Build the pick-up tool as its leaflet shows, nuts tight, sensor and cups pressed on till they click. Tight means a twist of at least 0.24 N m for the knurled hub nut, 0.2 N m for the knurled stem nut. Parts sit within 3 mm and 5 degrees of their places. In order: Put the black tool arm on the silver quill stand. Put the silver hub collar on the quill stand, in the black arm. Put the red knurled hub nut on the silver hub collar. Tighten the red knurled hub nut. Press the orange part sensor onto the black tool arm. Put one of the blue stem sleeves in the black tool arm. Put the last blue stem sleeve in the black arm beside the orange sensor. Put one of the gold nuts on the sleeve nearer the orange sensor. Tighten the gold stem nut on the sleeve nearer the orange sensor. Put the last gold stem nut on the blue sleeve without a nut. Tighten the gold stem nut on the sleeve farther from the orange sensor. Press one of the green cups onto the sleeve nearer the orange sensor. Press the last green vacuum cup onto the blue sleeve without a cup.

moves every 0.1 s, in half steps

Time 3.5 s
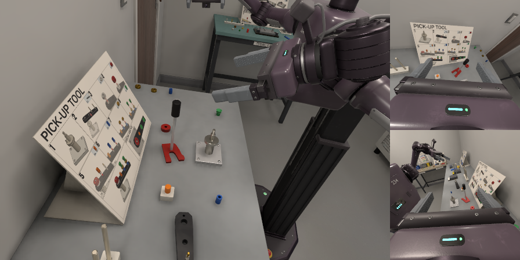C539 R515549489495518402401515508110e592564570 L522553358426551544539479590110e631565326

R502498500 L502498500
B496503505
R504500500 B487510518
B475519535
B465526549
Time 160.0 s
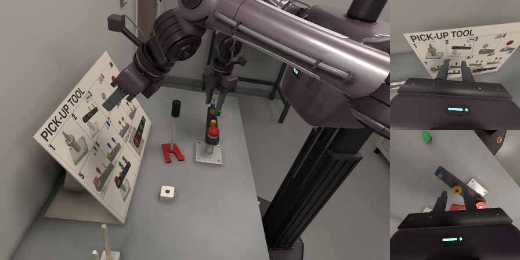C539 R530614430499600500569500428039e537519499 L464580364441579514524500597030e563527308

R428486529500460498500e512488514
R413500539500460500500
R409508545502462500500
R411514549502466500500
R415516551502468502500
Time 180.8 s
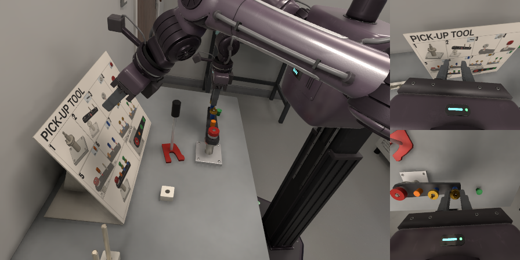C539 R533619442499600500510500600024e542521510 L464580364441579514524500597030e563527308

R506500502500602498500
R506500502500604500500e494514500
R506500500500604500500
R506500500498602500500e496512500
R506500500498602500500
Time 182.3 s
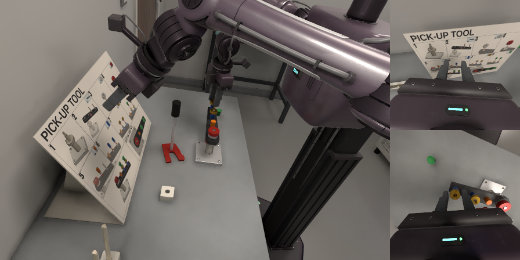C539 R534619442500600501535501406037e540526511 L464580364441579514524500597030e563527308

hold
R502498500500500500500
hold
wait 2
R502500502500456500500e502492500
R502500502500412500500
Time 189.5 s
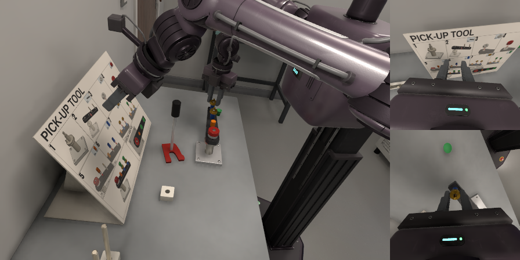C539 R534619442500600500577500436025e541525511 L464580364441579514524500597030e563527308

R502498500500596500515
R502498500500566500508
R502498500500534500500e498500498
hold
R502498500500502500500
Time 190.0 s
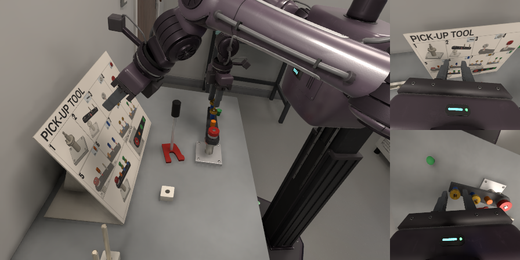C539 R534619442500600500535500406033e541524511 L464579364441579514524500597030e563527308

hold
hold
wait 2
R502500502500456500500
R502500502500412500500e502492496
R502498500500400500500
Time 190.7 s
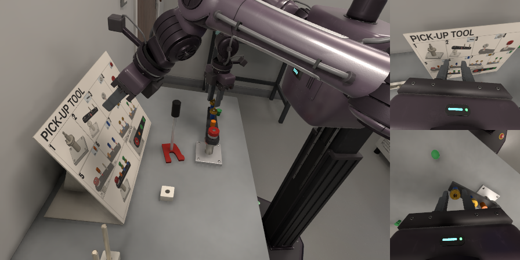C539 R533619442500600500563500423033e541524511 L464580364441579514524500597030e563527308

R504498500500398502500
R504500500500398500500e502486494
R502500500500398500500
R500498500500398500500
R502498502500398500500e502488494
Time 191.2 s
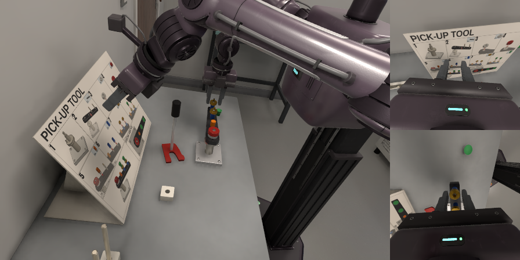C539 R534619442500600500600500510033e542521510 L464580364441579514524500597030e563527308

R502498502500398500500
R504498500500396500500
R504500500500398500500e502486490
R502500500500398502500
R502498500500398502500
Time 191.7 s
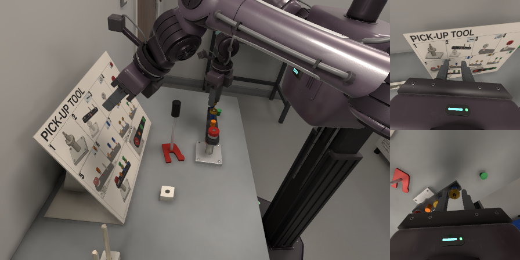C539 R534619442500600500547500588033e543517508 L464580364441579514524500597030e563527308

R502498502500398500500e504486492
R502498502500398500500
R502498500500396500500
R502500500500396500500
R500500500500398500500e496508500
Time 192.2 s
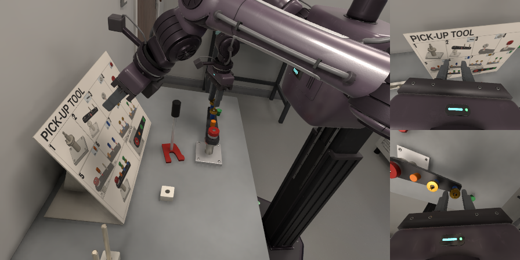C539 R534619442500600500452500588033e544514507 L464580364441579514524500597030e563527308

R502498500500398500500
R502498502500398500500
R502498502500398500500e498502498
R504500500500398500500
R502500500500398500500
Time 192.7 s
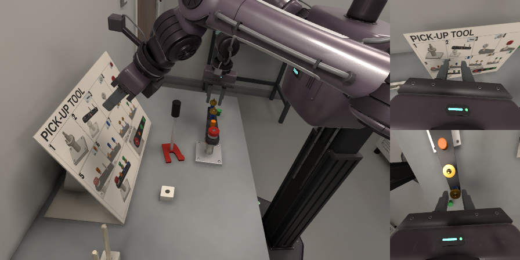C539 R534619442500600500400500509033e544514507 L464579364441579514524500597030e563527308

R502498500500398500500
R502498500500398500500e498500498
R502500502500396500500e494514504
R502500502500398500500
R502500500500398500500
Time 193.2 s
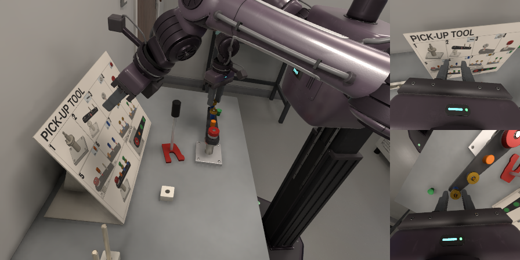C539 R534619442500600500438500422033e544515507 L464580364441579514524500597030e563527308

R502498500500398500500
R504498500500404500467e506480486
R504500496500432500500e517444460
R502498500500466500500e531420440
Re525446460
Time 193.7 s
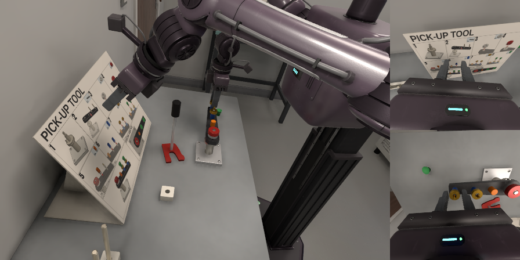C539 R534620442500600500505500400033e548503499 L464580364441579514524500597030e563527308

R502498502500498500500
hold
hold
hold
hold
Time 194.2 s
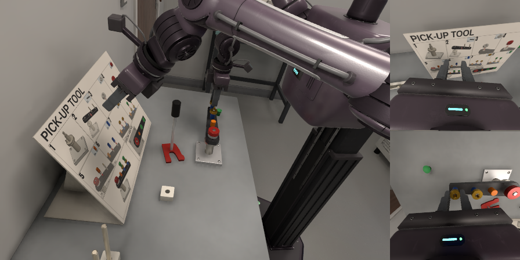C539 R534619442500600500506500400024e549501498 L464580364441579514524500597030e563527308

R502500500500544500500e478542530
R502500500500588500500e463576553
R502500502498602500500
R502500502498604502500
R502500502500604502500
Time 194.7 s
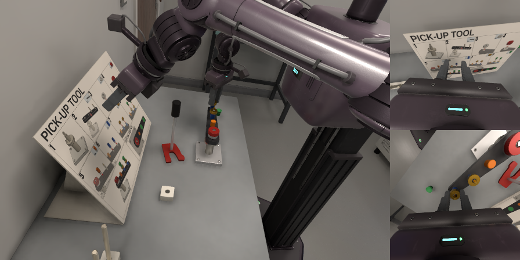C539 R534619442500600500431500428024e544512506 L464580364441579514524500597030e563527308

R502500504500604500500
R502500504500602500500
R502500504500602500500
R504500504500604500500e494512504
R504500504500604500500
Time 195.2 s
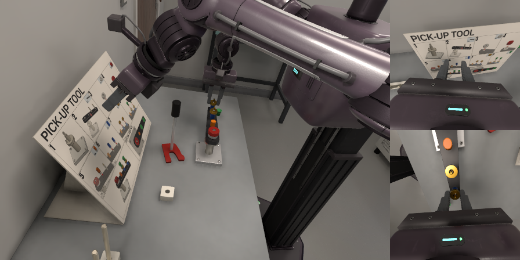C539 R533619442500600500402500518024e543516508 L464580364441579514524500597030e563527308

R504500504500602500500
R504500504500602500500e496512504
R506500504500604500500
R506500504500604500500
R506500504500602500500e496512502
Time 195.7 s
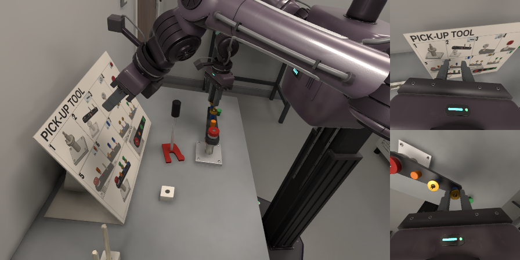C539 R533619442500600500461500592024e542520510 L464580364441579514524500597030e563527308

R506500502500602500500
R506500502500602500500e498502498
R506500502500602500500
R506500502500602500500e496508502
R506500502498602500500
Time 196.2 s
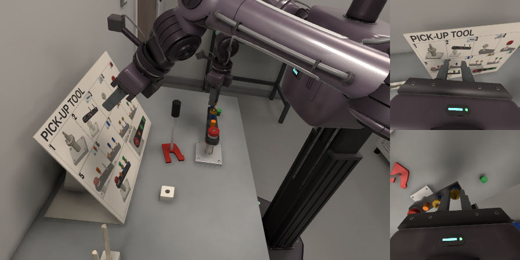C539 R533619442499600500555500583024e541522510 L464580364441579514524500597030e563527308

R506500500498602500500e496512502
R506500500500604500500
R506500500500604500500
R506500500498602500500e498510502
R504500500498602500500
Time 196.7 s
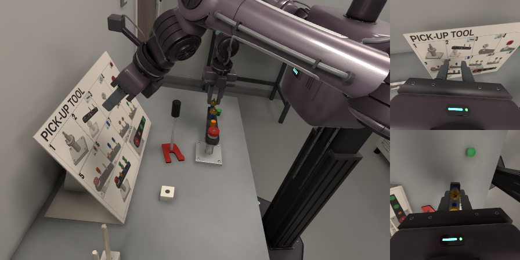C539 R533619442500600500600500500024e541525511 L464580364441579514524500597030e563527308

R504500500500602500500e496506500
R504500500500602500500e500490494
R504500500500602500500
R502500500500604500500e498504500
R502500500498598500514
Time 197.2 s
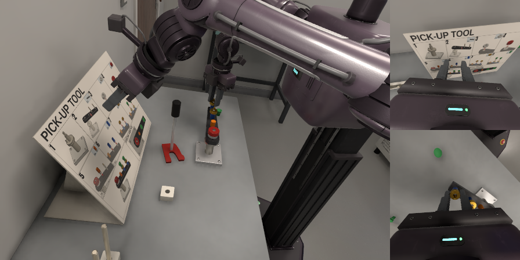C539 R534620442500600500555500417024e541525511 L464580364441579514524500597030e563527308

R502500500500566502509
R502500500500532500500
R502500500500512500500
R502500500500504500500
hold
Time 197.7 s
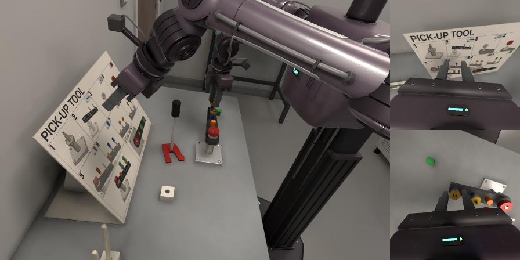C539 R534620442500600500534500406033e540526511 L464580364441579514524500597030e563527308

hold
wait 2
R502498502500454500500e500494494
R502498500500408500500
R502500500500394500500e502486496
R502500500500394500500
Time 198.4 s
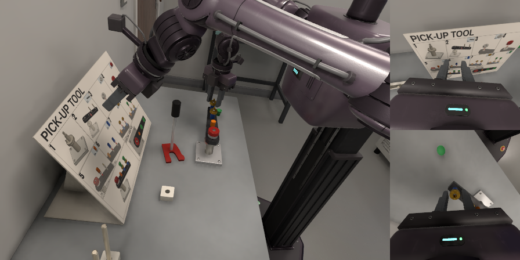C539 R534620442500600500578500437033e541524511 L464580364441579514524500597030e563527308

R502498500500392500500
R502498500500392500500e502488496
R502498502500394500500
R502498502500394500500e502486494
R502500500500392500500
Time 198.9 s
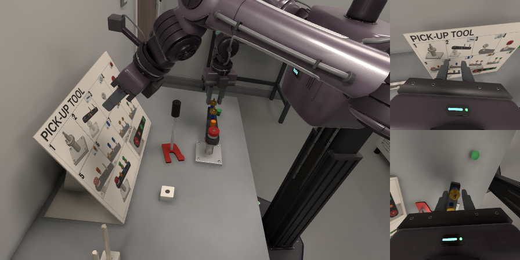C539 R534620442500600500594500535033e542521510 L464579364441579514524500597030e563527308

R502500500500392502500
R502498500500394502500e504486494
R502498500500394500500
R504500500500394500500
R502500502500394500500e504486492
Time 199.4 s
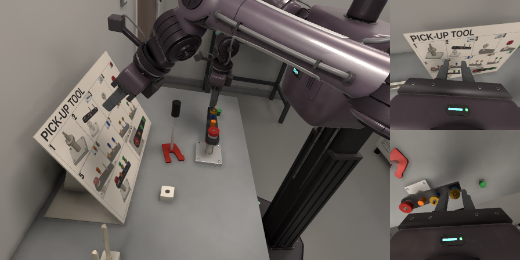C539 R534620442500600500519500598033e542518508 L464580364441579514524500597030e563527308

R502498502500392500500
R502498500500392500500
R502500500500394500500e502486490
R502498500500394500500e500496496
R502498500500394500500e496508502
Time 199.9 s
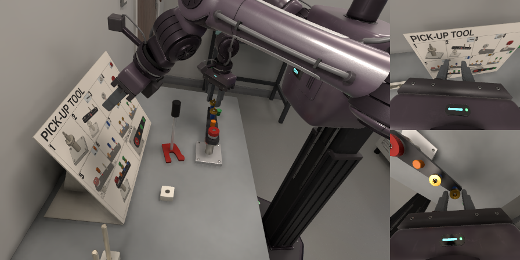C539 R534620442500600500425500567033e544514507 L464580364441579514524500597030e563527308

R502500502500400500467
R502498502500430500500
R502498500500466500500
R502500500500488500500
hold
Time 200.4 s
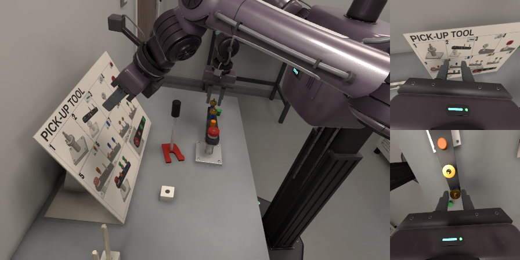C539 R533620442500600500402500518025e544514507 L464580364441579514524500597030e563527308

hold
hold
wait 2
R504500500500542500500
R504500500500586500500
R504500500500602500500e494512504
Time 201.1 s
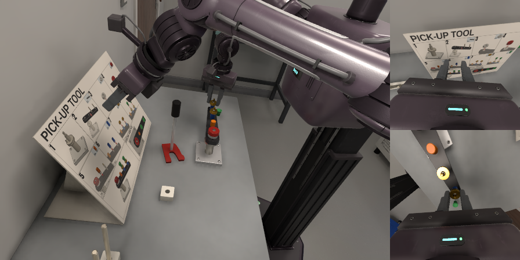C539 R533620442500600500412500548025e543516508 L464580364441579514524500597030e563527308

R504500500500602500500
R504500500500602500500
R504500502500602500500e496510504
R502500502500602502500
R502500502500602502500
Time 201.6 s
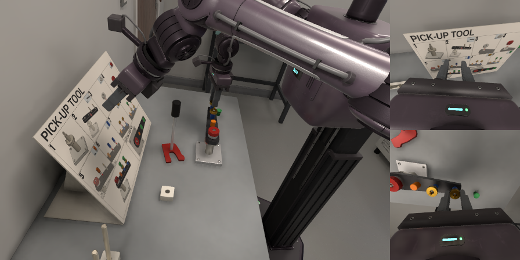C539 R534620442500600500491500600025e542519509 L464580364441579514524500597030e563527308

R502500502500602500500
R502500502500602500500e494512502
R502500502500602500500
R504500502500600500500
R504500502500602500500e496510502
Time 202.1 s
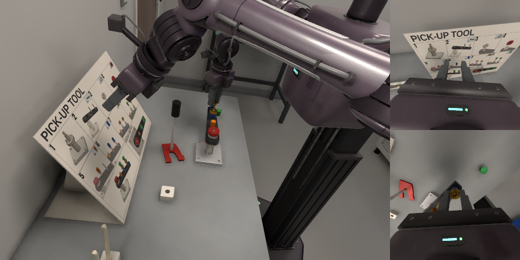C539 R533620442500600500577500564025e541523510 L464580364441579514524500597030e563527308

R504500502498604500500
R504500502500604500500
R504500502500602500500e496510500
R504500502500604500500
R504500502500604500500e496506500
